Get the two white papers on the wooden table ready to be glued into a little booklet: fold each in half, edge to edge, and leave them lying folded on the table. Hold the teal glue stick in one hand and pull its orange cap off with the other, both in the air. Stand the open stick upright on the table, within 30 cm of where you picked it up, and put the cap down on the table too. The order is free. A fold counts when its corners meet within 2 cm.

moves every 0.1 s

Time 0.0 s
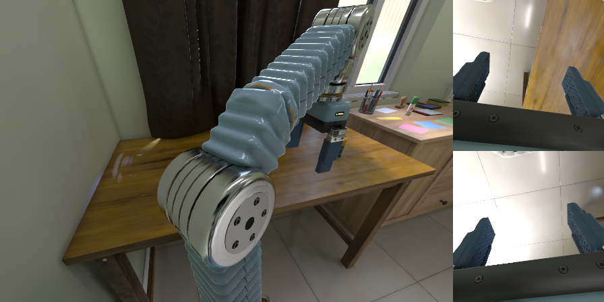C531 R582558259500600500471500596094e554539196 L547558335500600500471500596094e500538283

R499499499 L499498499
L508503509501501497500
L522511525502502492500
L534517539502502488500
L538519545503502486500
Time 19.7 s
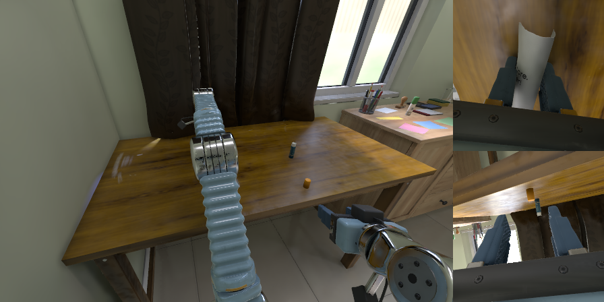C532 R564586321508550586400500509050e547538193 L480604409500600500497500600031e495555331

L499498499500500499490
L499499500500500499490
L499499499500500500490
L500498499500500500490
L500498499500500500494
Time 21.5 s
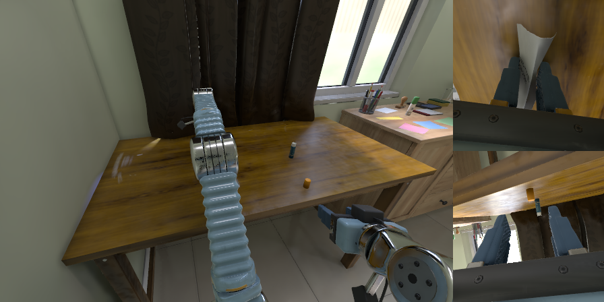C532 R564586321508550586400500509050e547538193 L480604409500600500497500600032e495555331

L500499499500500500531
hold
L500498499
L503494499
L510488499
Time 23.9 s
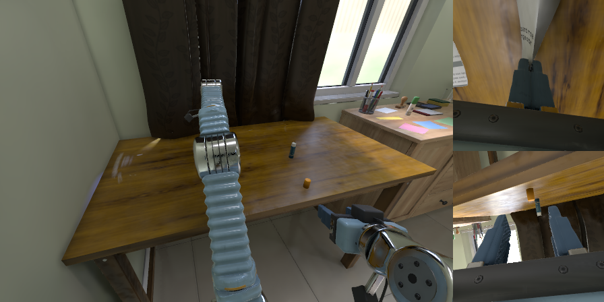C532 R564586321508550586400500509050e547538193 L488596409500600500497500600011e497555332

L500498499500500500540
L500499499500500499534
hold
hold
L491498499
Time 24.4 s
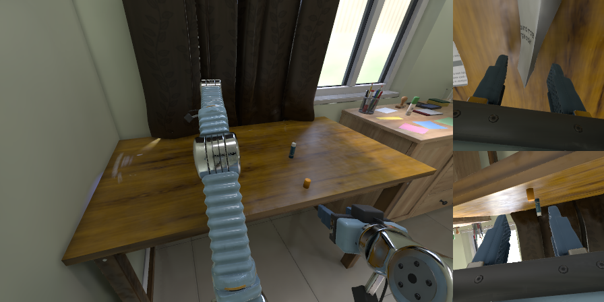C532 R564586321508550586400500509050e547538193 L488597409500600500497500600052e497555332

L478498499
L465498499
L460498498
L468498498
L481498498
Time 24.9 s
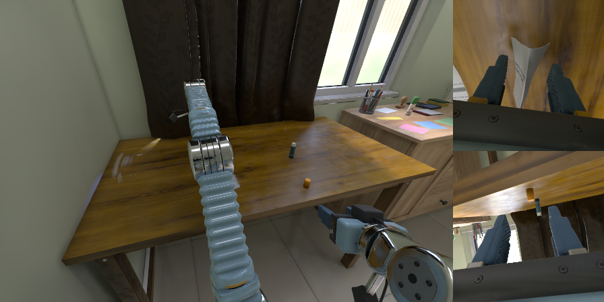C532 R564586321508550586400500509050e547538193 L473597409501600500497500600052e493558334

hold
L499498499
hold
L500499499501500501460
L500498499501500501460
L500498499500500500460
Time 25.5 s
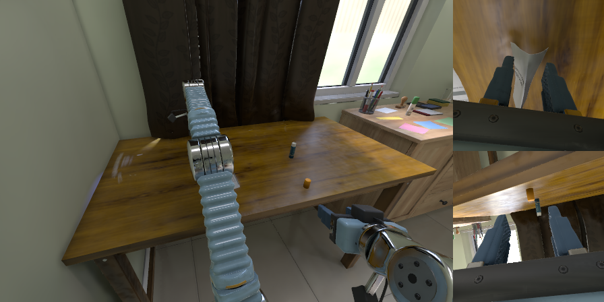C532 R564586321508550586400500509050e547538193 L473597409500600500497500600031e493558334

L500498499500500500469
hold
L500498499
hold
hold
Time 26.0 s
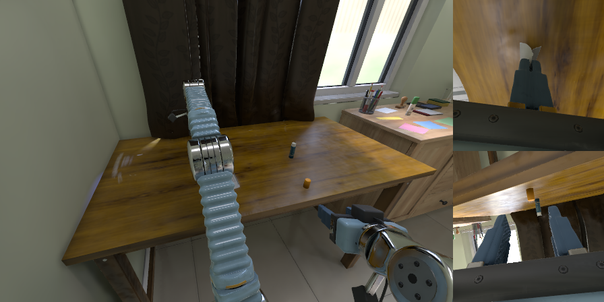C532 R564586321508550586400500509050e547538193 L473597409500600500497500600002e493558334

hold
L500496498508500500500
L500494497516500500500
L499492494521500500500
L499494494522500500500
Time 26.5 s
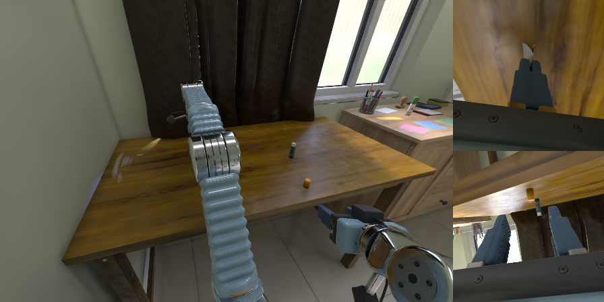C531 R564586321508550586400500509050e547538193 L473596408500599516497484599002e496550323

L500497494522500500500
L500499493523500500500
L500500492523500500500
L499502490522500501500
L500504490522500501500
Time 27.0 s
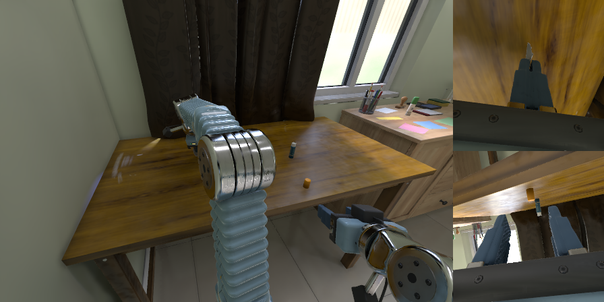C531 R564586321508550586400500509050e547538193 L473596406499587550498450587002e506540303

L500505490521500500500e513493468
L499503493514500500500e508496479
L498500496
L499498499501500500500
hold
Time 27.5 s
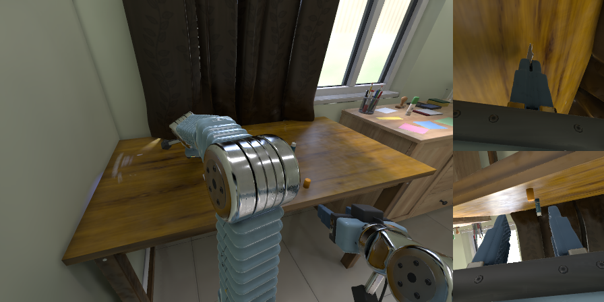C531 R564586321508550586400500509050e547538193 L473598403498576565498434576002e509538294

hold
L500498499500500500530
hold
hold
hold
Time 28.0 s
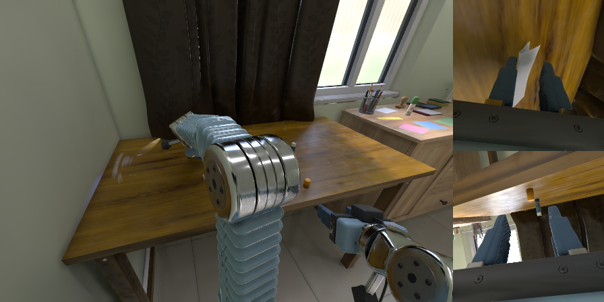C531 R564586321508550586400500509050e547538193 L473598403498576565498435576032e509538294

hold
hold
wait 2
L500498495496500500500
L500498486489500500500
L500497483482500500500
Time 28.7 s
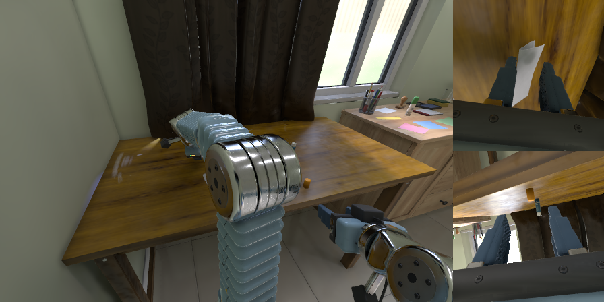C531 R564586321508550586400500509050e547538193 L473598400498581559498441581032e510538295

L499496487479500500500
L497496494477500499500
L497496497477500499500
L497496498478500500500
L497495498478500500500
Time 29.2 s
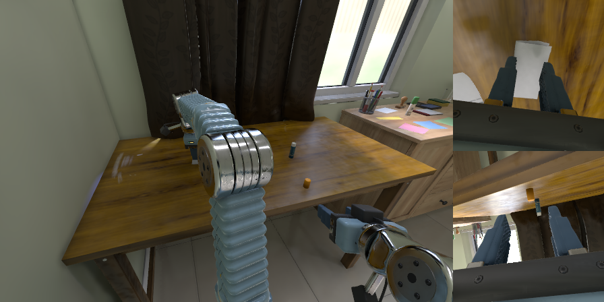C531 R564586321508550586400500509050e547538193 L472596398499596527498473596032e505541307

L497494498478500500500
L497494499478500499500
L498495499483499500500
L499497499490500500500
hold
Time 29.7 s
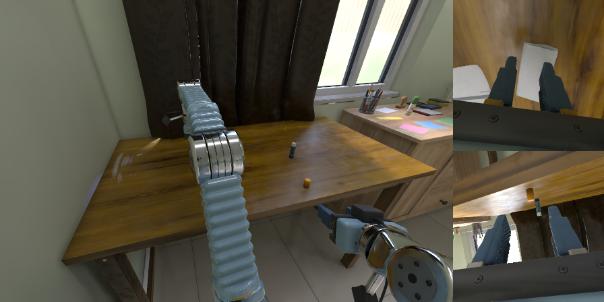C532 R564586321508550586400500509050e547538193 L471595397500600500497500600032e496549322

hold
hold
hold
hold
L497509496500498500468
L494518494500497500500
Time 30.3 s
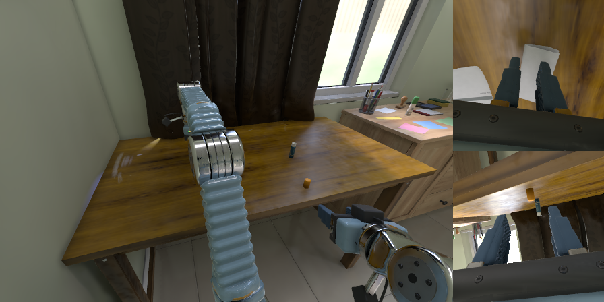C532 R564586321508550586400500509050e547538193 L471597397500600500496500600016e496549322

L494523494
L497520497
L499517499
L500514499
L500509499
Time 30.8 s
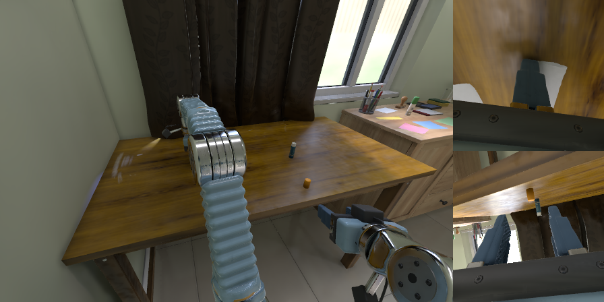C532 R564586321508550586400500509050e547538193 L470606396500600500495500600000e497548320

L500502499
L499492499
L503483499
L518483500
L536491501
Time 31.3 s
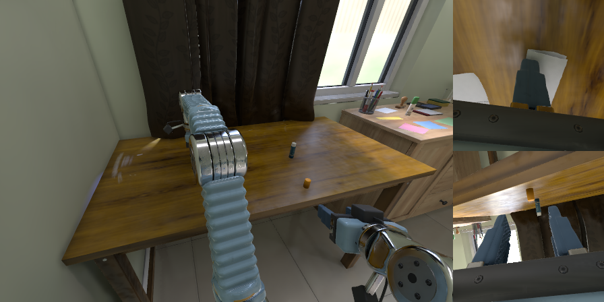C531 R564586321508550586400500509050e547538193 L474602396500600500495500600000e498548320

L548499501
L548502501
L532508500
L514513500
L502512499500500499500
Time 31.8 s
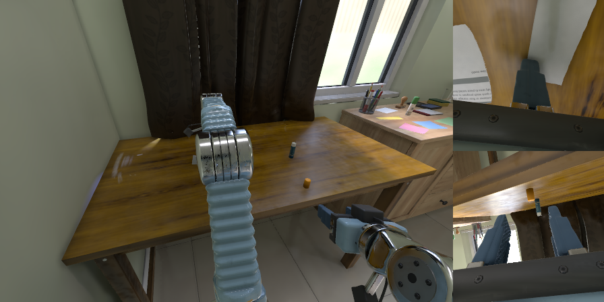C532 R564586321508550586400500509050e547538193 L489605397499600500495500600000e501546318

hold
L499494499
L498486499
L489485498
L480492498
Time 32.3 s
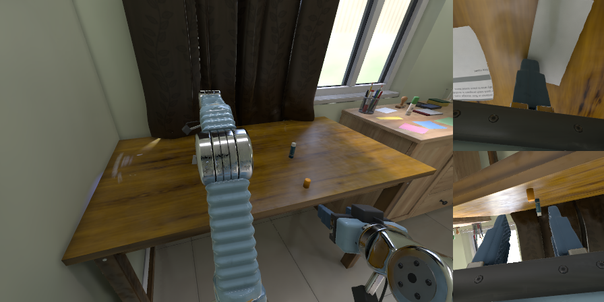C531 R564586321508550586400500509050e547538193 L487602397500600500495500600000e501546318

L481505498
L490513499
L498512499
hold
L500494499
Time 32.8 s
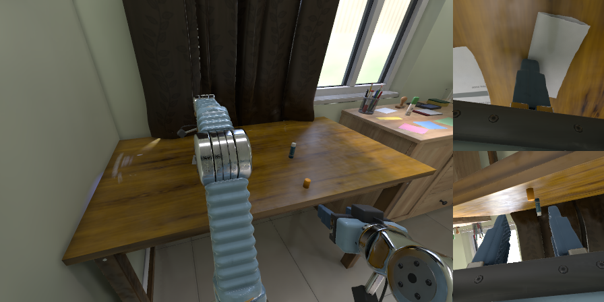C531 R564586321508550586400500509050e547538193 L483606397500600500495500600000e500546318

L498486499
L489485499
L481492498
L482506498
L491514499
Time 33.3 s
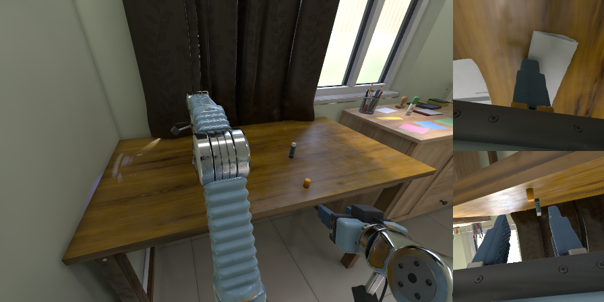C532 R564586321508550586400500509050e547538193 L478604396500600500495500600000e499547319

L498512499
hold
L500494499
L499483497
L495467488
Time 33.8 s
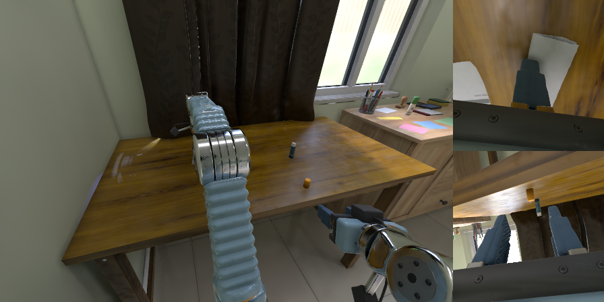C532 R564586321508550586400500509050e547538193 L477603396500600500495500600000e499547319

L491457479
L492467482
L496484491
hold
hold
hold
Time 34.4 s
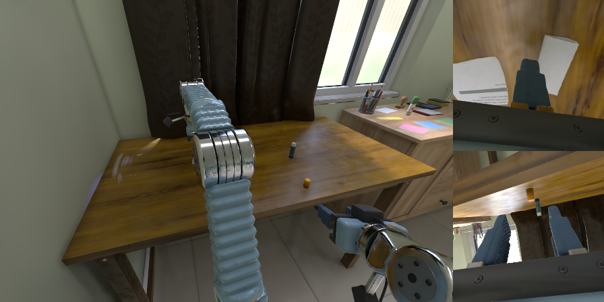C532 R564586321508550586400500509050e547538193 L475593391500600500495500600000e500545315

L510498486500492500540
L520497473500484500540
L527496463500479500540
L527496462500479500540
L527497463500479500540
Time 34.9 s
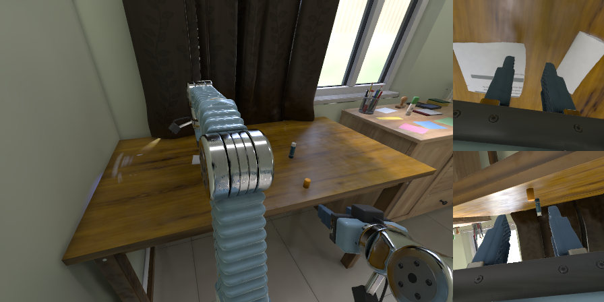C531 R564586321508550586400500509050e547538193 L484592380500600501472499596043e506540303

L526496465500480500540
L518497476499486499533
hold
hold
hold
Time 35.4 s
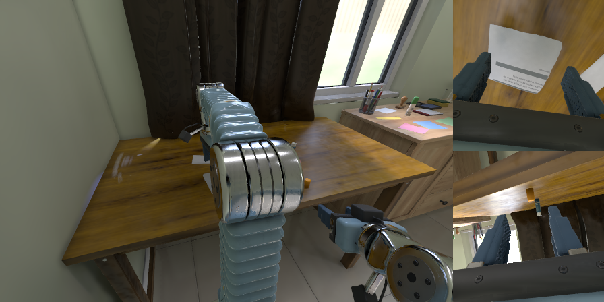C531 R564586321508550586400500509050e547538193 L491592371500600500454500589091e510538293

hold
L509512499500504500503e505500498
L517525500501507500500
L518530500500507500500
L512525500500505500500
